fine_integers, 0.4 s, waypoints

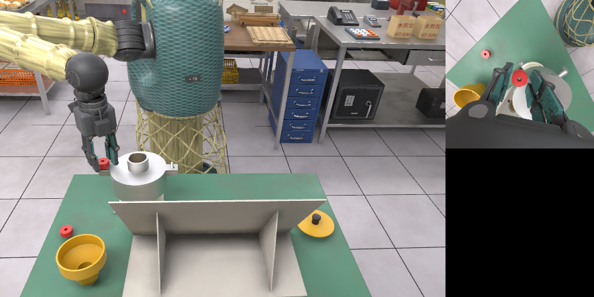R 646 -363 188, -1 -1 -100, -34 94 0, 36. Camera 1412 -339 728, -76 30 -57, 34 94 5
64584,-36337,18822,5342,-30870,95,3593

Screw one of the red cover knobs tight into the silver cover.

64597,-36402,18786,5299,-30878,91,0
